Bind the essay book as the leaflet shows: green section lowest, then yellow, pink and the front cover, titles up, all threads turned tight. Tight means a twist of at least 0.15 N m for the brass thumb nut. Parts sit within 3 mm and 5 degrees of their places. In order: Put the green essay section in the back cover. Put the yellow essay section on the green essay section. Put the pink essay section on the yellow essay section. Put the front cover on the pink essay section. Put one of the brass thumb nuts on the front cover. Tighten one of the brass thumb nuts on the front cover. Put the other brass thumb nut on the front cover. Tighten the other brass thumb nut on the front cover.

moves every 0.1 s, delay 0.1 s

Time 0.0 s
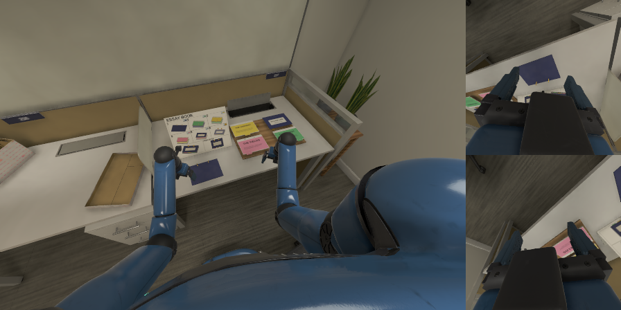C553 R554684377492599514403489522094e551647293 L438675350507598516403503522094e441645265 E483552

hold
R503497500501503500500 L495497500501502501500
R509494501502507499500 L489493500503506502500
R514490501503511498500 L481489501505510504500
R517487502504514497500 L475485501507513505500
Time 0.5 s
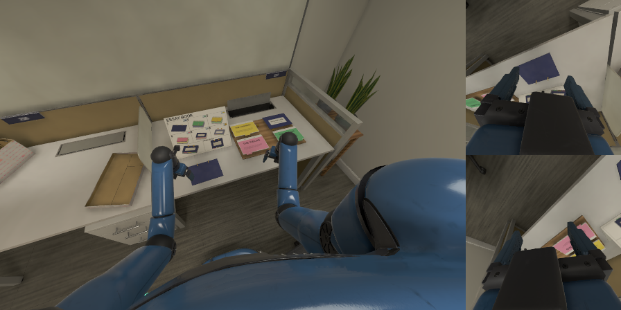C553 R557683378494598516405489529094e551647292 L434673350506598519404500528094e440645265 E483552

R519486502505516497500 L472482501507514507500
R520485502505517497500 L471482500506515508500
R520485501505517497500 L471482499506515509500
R520486501505517497500 L472482498505514510500
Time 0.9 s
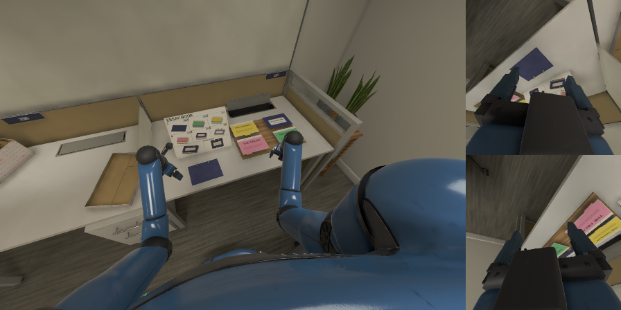C553 R565676379503597524415490551094e552648291 L422666350500596528413486548094e437645264 E483552

R520486500505517497500 L472482498504513511500
R520485500505517497500 L471481498504513511500
R519485500506517498500 L471481496503513512500
R519485500506516498500 L471481495502512513500
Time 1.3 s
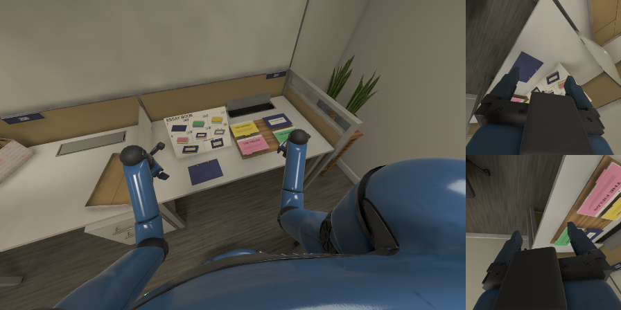C553 R573671379513595529428489569094e553648290 L411659349492594534427471562094e434645263 E483552

R516487499505514498500 L471481495501512513500
R513490500504511498500 L472480494500512514500
R508494500502506499500 L472480493499511514500
L471479493498510514500
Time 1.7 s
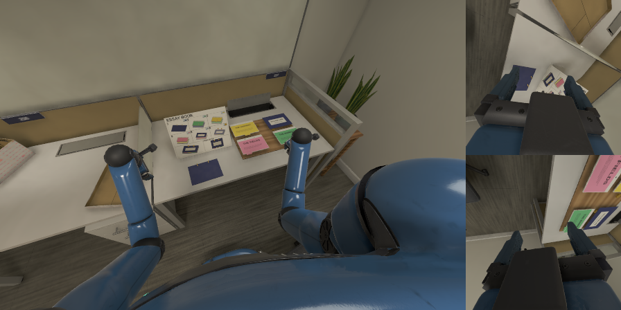C553 R581665379522592533445484582094e554648290 L396649346479590539450456575094e431645264 E483552

L472479492497510514500
L473479491496509515500
L473479490495508515500
L473478490494508515500
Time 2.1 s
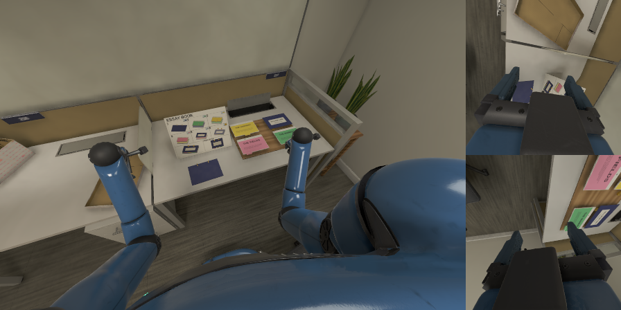C553 R581664379522592533445484582094e554648290 L384640342466586538472452583094e428643266 E483552

L472476489493509515500
L472475488493509514500
L472474486494510513500
L472472485494511513500
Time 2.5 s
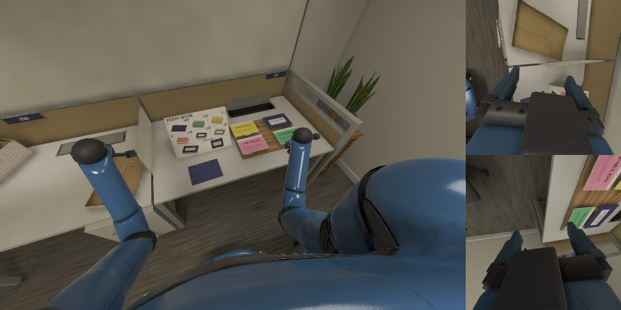C553 R581664379522592533445484582094e554648290 L372629337452581535494457590094e424641268 E483552

L472472485494511513500
R500500499500501500500 L472472484494511513500
L473471483494511512500
R500499500 L475471483494512512500
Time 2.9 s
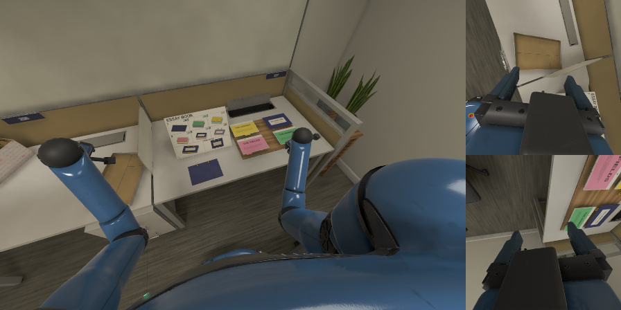C553 R581665379522592532446484583094e554648290 L359616330444574538518467593094e418639269 E483552

L476472483495512512500
L477472482496512512500
L478472481496512513500
L480472481496512513500
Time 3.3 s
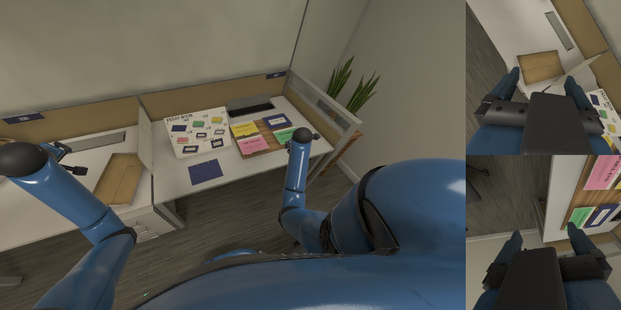C553 R581664379522592532446484583094e554648290 L349604322439566543541479589094e410636268 E483552

L482472482496511513500
R500500500 L484473482496511513500
L487477484497509511500
L491483488498506508500
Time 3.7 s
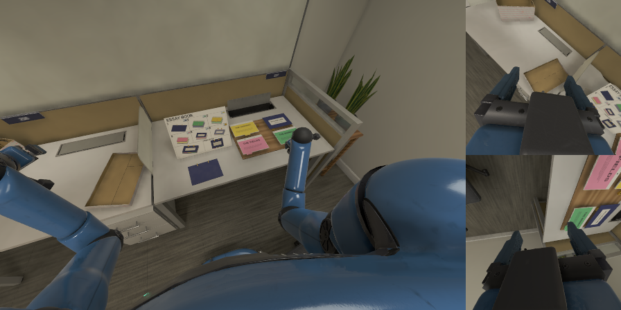C553 R581664379522592532446484583094e554648291 L341592314435556551558495581094e402633266 E483552

L495490493498504505500
hold
L500499500500500501500
hold
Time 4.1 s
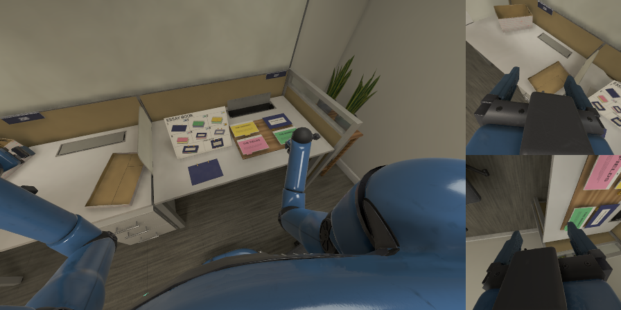C553 R581664379522592532446484583094e554648291 L339588311434553553562500578094e399632264 E483552

L501500500
B502501504
B508505513
B516509524
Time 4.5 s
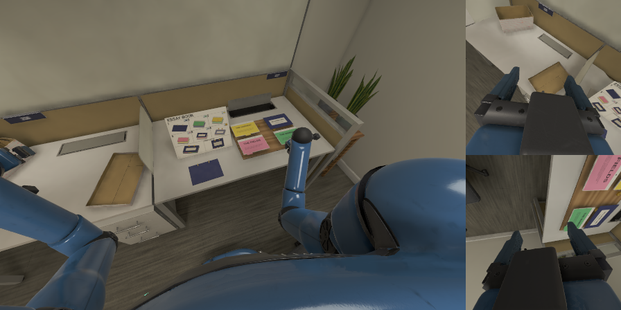C552 R580664379522592533446484582094e554648290 L339588312433553553562500578094e399633264 E483552

B522513534
B526516541
B529518545
B529518545
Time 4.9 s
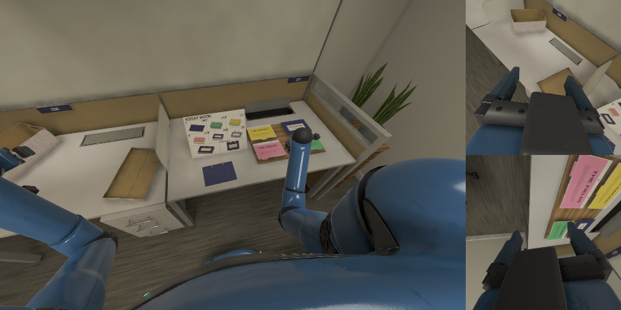C553 R581665379522592533446484582094e553648291 L339588312433553553562500578094e399632264 E483552

B526517542
B521513535
B515509525
B507505513
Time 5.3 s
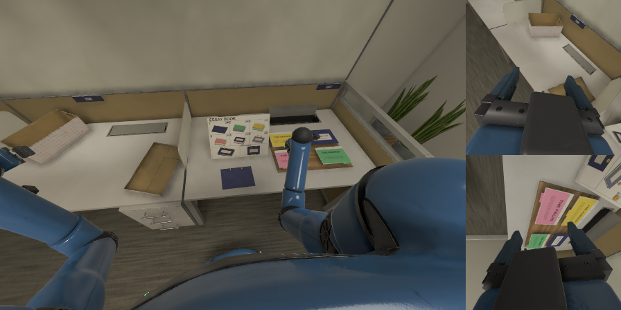C553 R581664379523592532446485583094e556648289 L340589311434553553562500578094e402632264 E483552

hold
hold
hold
hold
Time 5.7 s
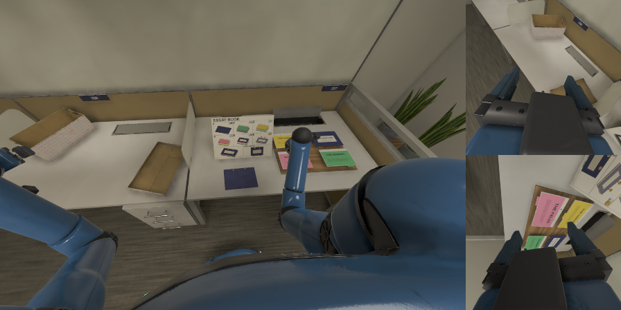C552 R581664379522592532446484583094e554648291 L339588312433553553562500578094e399632264 E483552

hold
hold
hold
hold
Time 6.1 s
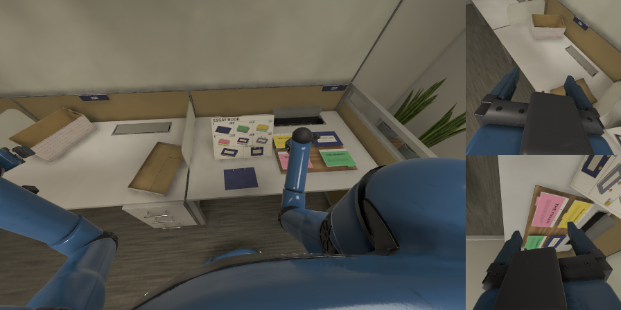C553 R581664379523592532446484583094e554648290 L339589311434553553562500578094e400632263 E483552

hold
hold
R500501500 L500501500
R499505500e500506500 L499506500e500506500
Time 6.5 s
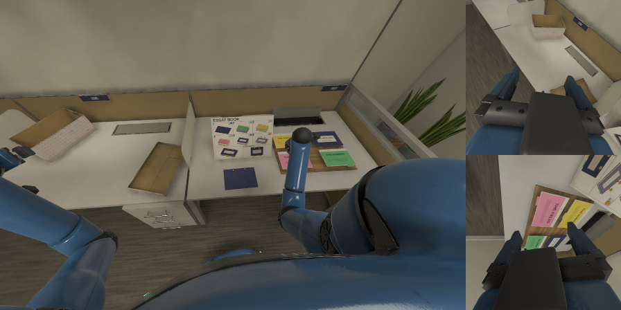C553 R581664379522592532446484583094e554648291 L339588312433553553562500578094e399632264 E483552

R499511500e500512500 L499511500e499511500
R500516500e500517500 L500516500e499516501
R501520500e500520500 L501519500e500520500
R501524500e500522499 L501524500e502523498
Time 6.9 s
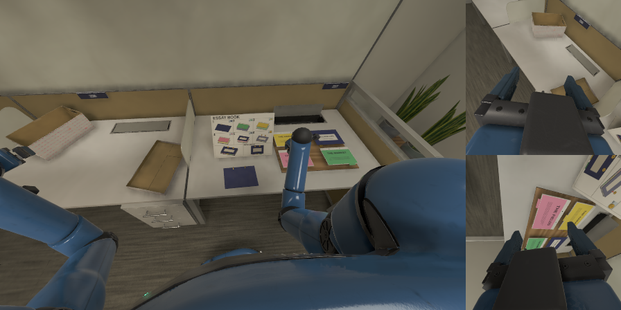C553 R581665379522592532446484583094e554646290 L339589312434553553562500578094e400631264 E483552

R500526500e499522498 L500526500e504525497
R500523499e500521498 L500523500e502523498
R500520499e500520499 L500520500e500520500
R500520500e500520500 L500520500e500520500
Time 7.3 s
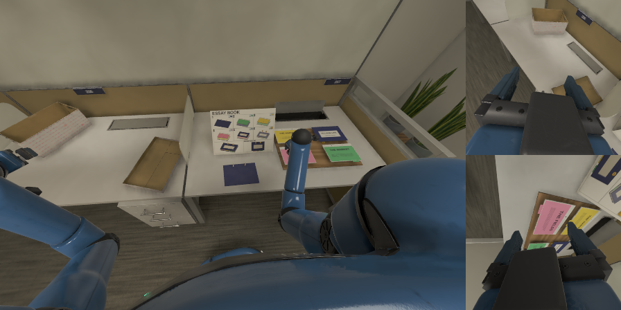C553 R581666379522592532446484583094e554647290 L339590312434553553562500578094e401633263 E483552

R500519500e500520501 L500519499e499520500
R500519500e500520501 L500519499e499520500
R500520500e500520500 L500520500e500520500
R500519500e500520500 L500519500e500520500
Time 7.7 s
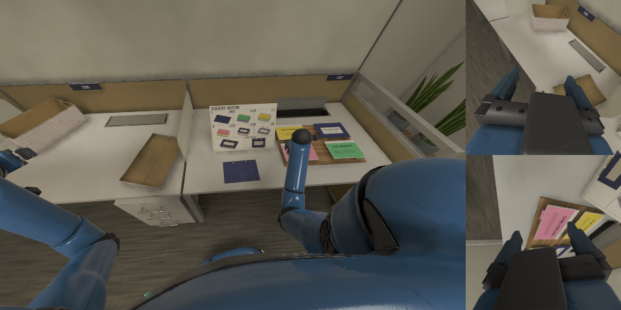C553 R581666379522592532446484583094e554647290 L339590311433553553562500578094e400633263 E483552

R500520500e500520500 L500519500e500520500
R500520500e500520500 L500520500e500520500
R500520499e500520500 L500520500e500520500
R500519500e500520500 L500519500e500520500
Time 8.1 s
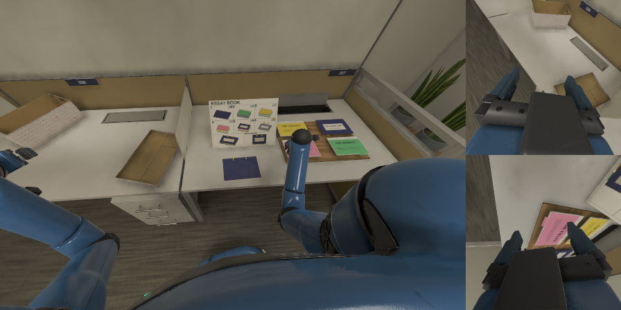C553 R581666379522592532446484583094e554647290 L339590312434553553562500578094e401633263 E483552

R500519500e500520500 L500519500e500520500
R500519500e500520500 L500519499e500520500
R500519500e500520500 L500520499e500520500
R500519500e500520500 L500519500e499520501
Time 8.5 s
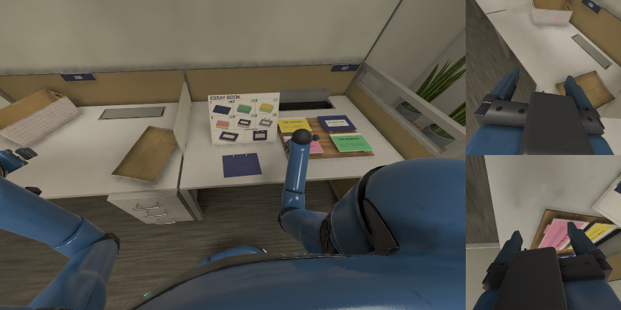C553 R581666379522592532446484583094e554647290 L339590311433553553562500578094e401633263 E483552

R500517500e500520501 L500517500e498518502
R500513500e501519503 L500513500e496516504
R500509500e500513502 L500508500e497510503
hold
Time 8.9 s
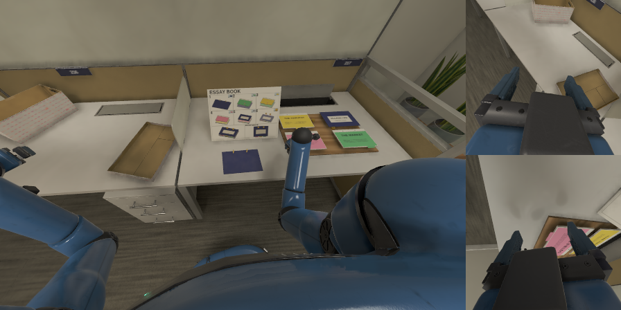C553 R581664379522592532446484583094e554647290 L339588312433553553562500578094e400632264 E483552

L501501499
hold
hold
hold
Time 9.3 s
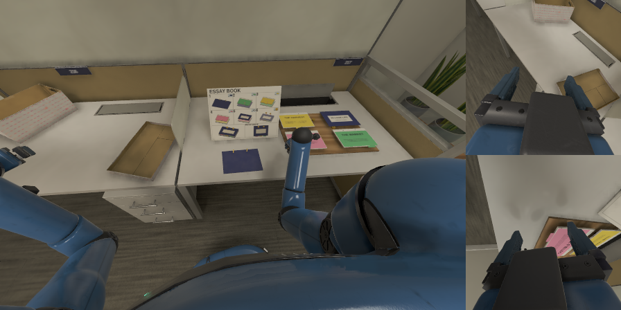C553 R581664379522592532446484583094e554648291 L339588311434553553562500578094e399633264 E483552

R506498504503503500500
R513495508507506501500
R519492511511509502500
R523491513513512502500
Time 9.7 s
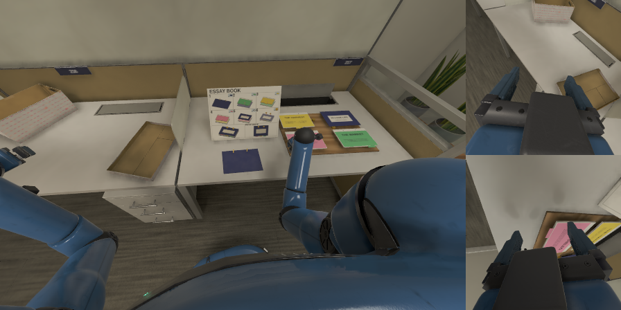C553 R585663382524590537451478584094e555648291 L339589311434553553562500578094e400633264 E483552

R525491513513513502500
R526491513513512501500
R526491513514512501500
R526491512514513502500
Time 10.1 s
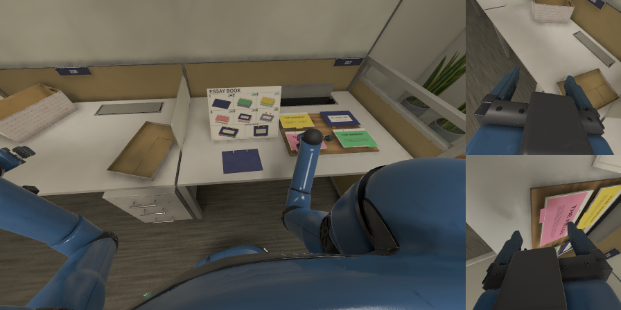C553 R596659388529582550469459586094e557647290 L339589311434553553562500578094e400633264 E483552

R526491511513512502500
R527492511513512501500
R527493511514512502500
R527493510514512502500
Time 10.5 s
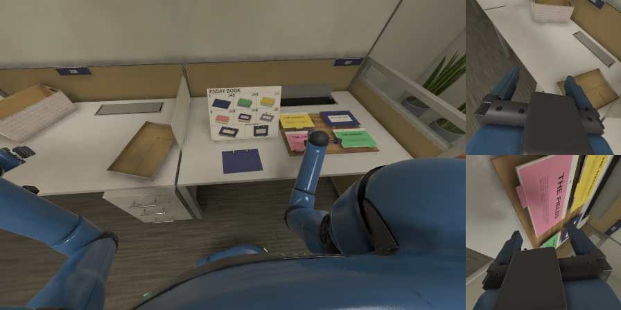C553 R607656393537571559486441580094e559647291 L339589311434553553562500578094e400633264 E483552

R526493510514512502500
R526494510514512501500
R526496509513512501500
R527497508513513502500
